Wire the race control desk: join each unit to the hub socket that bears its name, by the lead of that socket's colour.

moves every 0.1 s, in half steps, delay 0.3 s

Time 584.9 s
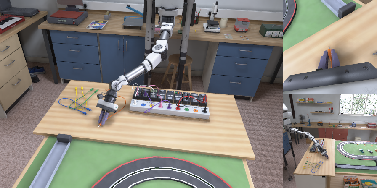C536 R449722478467571437411500546012e535654570

R503436518
R504436524
R506428528503500499500e538450488
R508414529
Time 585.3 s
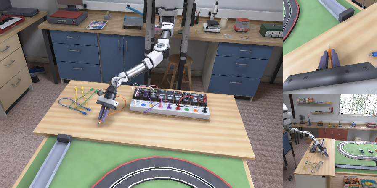C536 R449713479468571437411500545012e540649567

R509396534503498499500
R508382540503498499500
R512376545504498498500
R513376551504500498500
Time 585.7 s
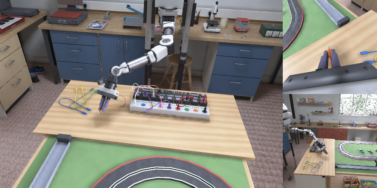C536 R451698484469572438411500545012e548638565

R513378555506500499500
R513378555506498499500
R513376555507498497500
R513376555
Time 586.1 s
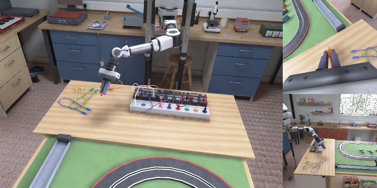C536 R453673494470573439410500544012e555624565

R512376552507498497500
R513376551507498497500
R511374547507498497500
R510374541507500497500
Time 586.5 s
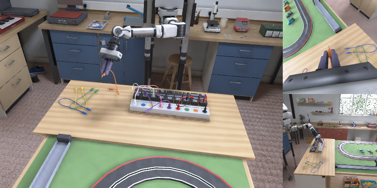C536 R456649505472575441410500544012e559610568

R509374527507500497500e480456513
R511382512509498496500e468478506
R517404487509498496500e464496501
R525428471508498495500
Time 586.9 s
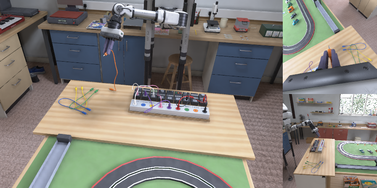C536 R459623514474579444410500543012e558598572

R531440465507498497500
R535442470507498497500
R530444471507498497500
R524448465505498496500
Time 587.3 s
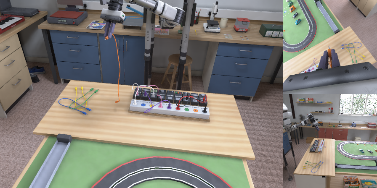C536 R463605511476583449409500542012e552595573

R520468453504498498500
R522490445504500498500
R527504446
R529506454501498498500
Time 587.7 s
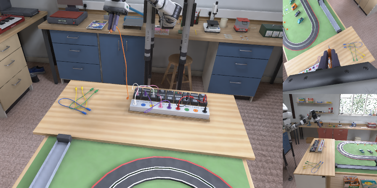C536 R468594505479585452409500541012e545590575

R525506468501498498500
R517504480
R511502490
hold
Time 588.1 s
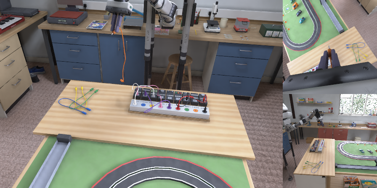C536 R473595495480586454408500540012e541590576

hold
hold
hold
hold
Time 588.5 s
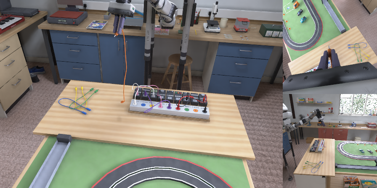C536 R475595493480587454409500540012e541590576

hold
B501502500
B503507500
B506513500
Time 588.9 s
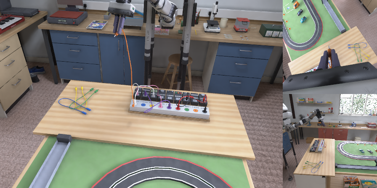C536 R475595493480587454408500540012e541590576

B509520500
B511526500
B513531500
B515536501
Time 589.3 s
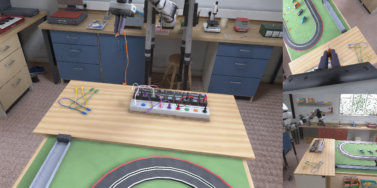C536 R478595491480587454408501540012e545590573

B517540501
R501502498 B519542501
B520544500
B520544500
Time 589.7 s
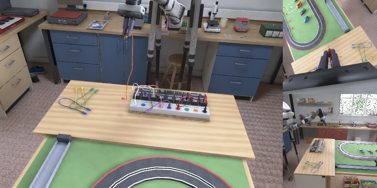C536 R490595483480587454408501540012e558590565

B519544500
B518543501
B517541500
B516537500
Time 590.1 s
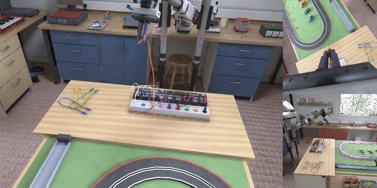C536 R507595472480587454408500540012e574591554

B514532500
B512527501
B509521500
B507515500
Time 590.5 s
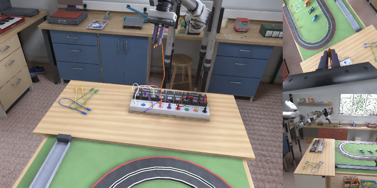C536 R522595463480587454408500540012e588591545

B504508500
hold
hold
hold
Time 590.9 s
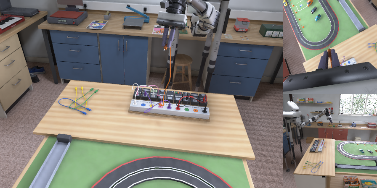C536 R529595458480587454408500540012e595591541

hold
hold
hold
hold
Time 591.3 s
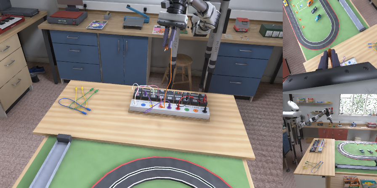C536 R529595458480587454408500540012e595591541

hold
hold
hold
hold
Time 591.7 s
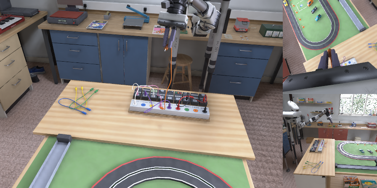C536 R529595458480587454408500540012e595591541

hold
hold
hold
hold
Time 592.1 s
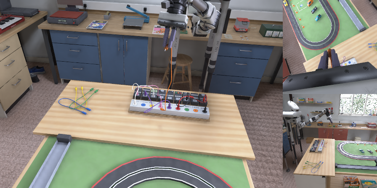C536 R529595458480587454408500540012e595591541

hold
hold
hold
hold
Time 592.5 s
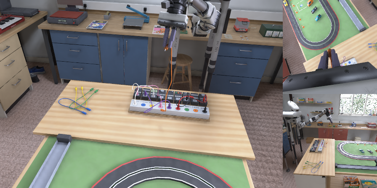C536 R529595458480587454408500540012e595591541

hold
hold
hold
hold
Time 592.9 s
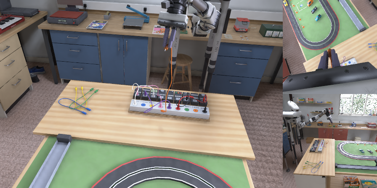C536 R529595458480587454408500540012e595591541

hold
hold
hold
hold
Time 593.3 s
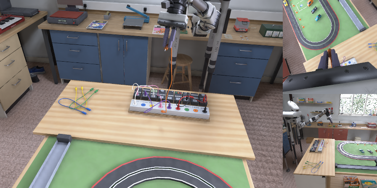C536 R529595458480587454408500540012e595591541

hold
hold
hold
hold
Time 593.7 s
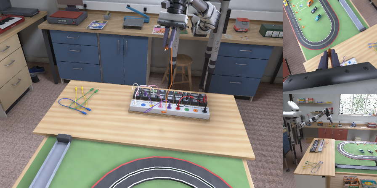C536 R529595458480587454408500540012e595591541

hold
hold
hold
hold
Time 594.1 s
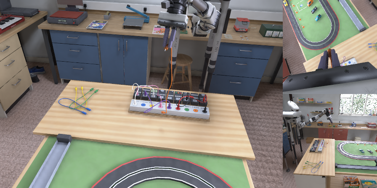C536 R529595458480587454408500540012e595591541

hold
hold
hold
hold
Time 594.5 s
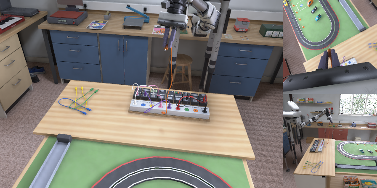C536 R529595458480587454408500540012e595591541

hold
hold
R502524501500496500500
R506554501500492500500
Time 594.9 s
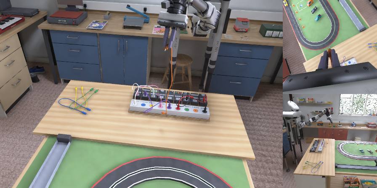C536 R529595458480587454408500540012e595591541

R517594503503486499500
R530614512508482498500
R563612527518478497500
R594592542528476494500
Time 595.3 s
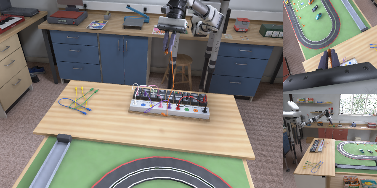C536 R530605459483587453406501535012e602595538

R615574550539476491500
R621568556549478490500
R619568555556478493500e556518504
R615576553560478495500e551506508
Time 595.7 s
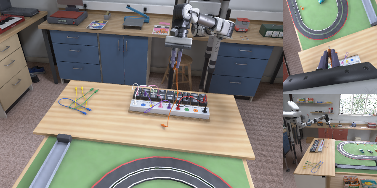C536 R547625466493594466402500520012e618603536

R604586548560478495500e542498512
R591596543559478496500e532510508
R578608537555480499500e523524500
R567616532553480502500e517536496
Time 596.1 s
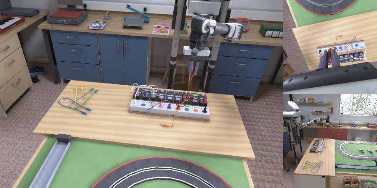C536 R570640476500600504400500505012e629606538

R558620529551480506500e506546490
R548618525551482506500e488554485
R533610516546486505500e468572480
R518600509541490506500e449582476
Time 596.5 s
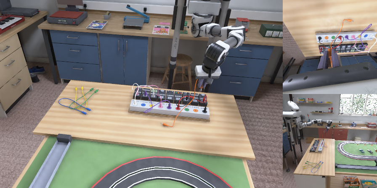C536 R584663483496592540400500490012e633612537

R507592507535492505500e433578475
R502582504524496503500e436562486
R499576502515498502500e434548489
R500568500509498501500e439544493
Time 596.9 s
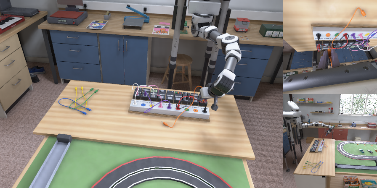C536 R589684485488575565402500482012e624627532

R501556498504498500500e452538498
R500542500
R500522500
hold
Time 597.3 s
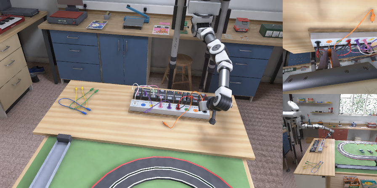C536 R589698485486569571402500480012e612637531

hold
hold
hold
hold
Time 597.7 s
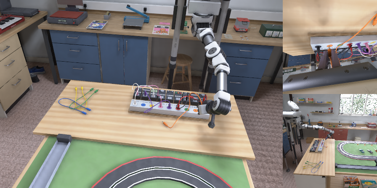C536 R589701485486569570402500480012e610639531

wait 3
R497506508
R496514518
R494522536
R492524551
R491516553
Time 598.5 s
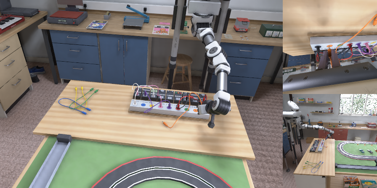C536 R588702487486569571402500480012e614637531

R492506547
R495500527
R498500511
R500504500
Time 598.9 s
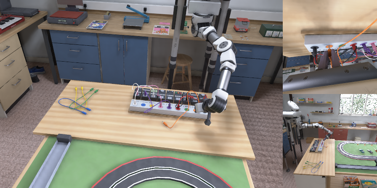C536 R587705497486570570402500480012e626629533

R500510500
R500512500
R500512500
R498510499
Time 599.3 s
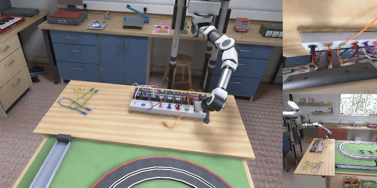C536 R586706498486569571402500480012e627629533

hold
hold
hold
R498514499
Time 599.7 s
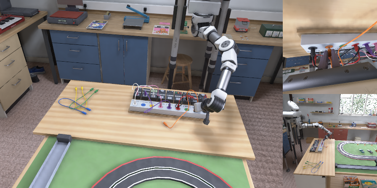C536 R586707498486569571402500480012e626630533

R500524500
R500528500
R498530499
R498524499
hold
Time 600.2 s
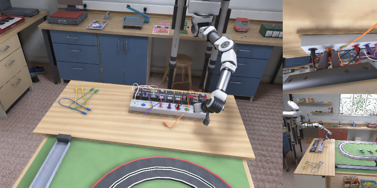C536 R586709498486569571402500480012e626632533

R500512500
R500502500
R500500500
R498498499
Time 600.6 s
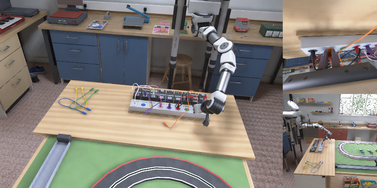C536 R586709498486568572402500480012e625632533

hold
hold
R500498500500500500516
hold
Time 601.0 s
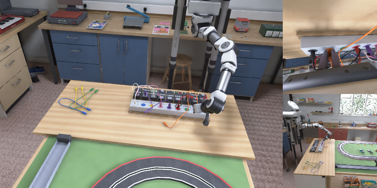C536 R586709498486569571402500480012e626631533

hold
hold
hold
hold
R501488494499502502500
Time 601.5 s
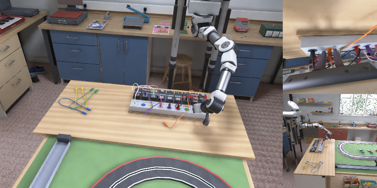C536 R586709498486569571402500480028e626631533

R502468482497504501500
R502446471487520499500
R498434466469550497500
R490428470455574500500
R483432475451582507500e506394520
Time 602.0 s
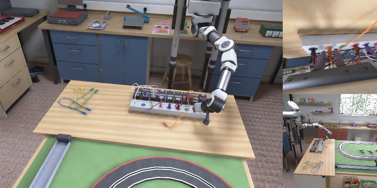C536 R587705496487570570402500482028e625628533

R477438481451582514500e535418527
R470442484454582521500e554438531
R462444486457584527500e567460532
R455444489460582534500e572474533
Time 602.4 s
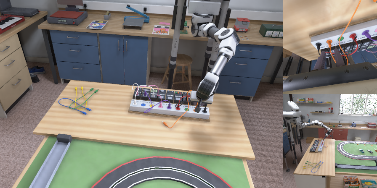C536 R584691491514588545405499531028e626609536

R451446491466582540500
R447448491473582544500
R443452493482582548500
R439456495488582549500
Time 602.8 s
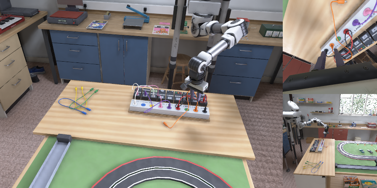C536 R576680488510599508438500579028e639602542

R435458495496582552500
R432458495502582553500
R427460497509584553500
R424462497516584550500
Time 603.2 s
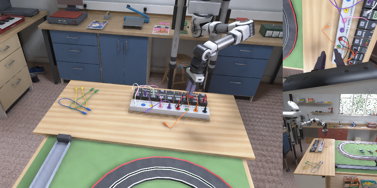C536 R565670487478597498491500600028e649610544

R423470499521580546500e389558447
R426482501525574539500e361538454
R439498504521556527500e368528465
R456516506510530514500
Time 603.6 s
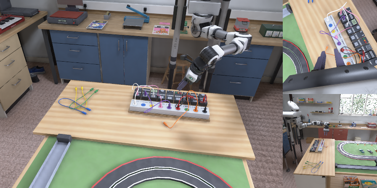C536 R550661486451583527547499588028e636625536

R476522504
hold
R497504501
hold
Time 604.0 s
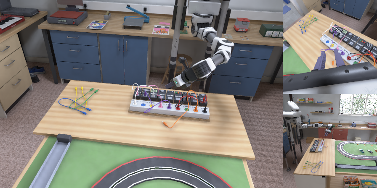C536 R539662487452571552573500568028e618630531

hold
B501500500
B507506500
B517514500
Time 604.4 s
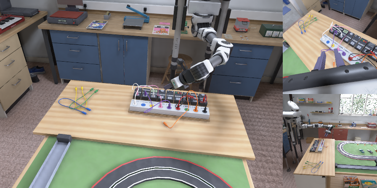C536 R539663487452571551573500569028e618630531

B526521500
R505504496502500501500 B526521500
R501502498 B517513500
hold
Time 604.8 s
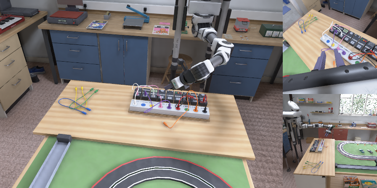C536 R541663483452571551573500569028e622630525

hold
hold
hold
hold
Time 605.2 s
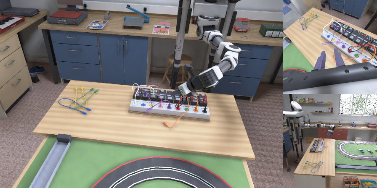C536 R545663476451571552573500569028e624630520

hold
R500524500
R501556498
R501598498
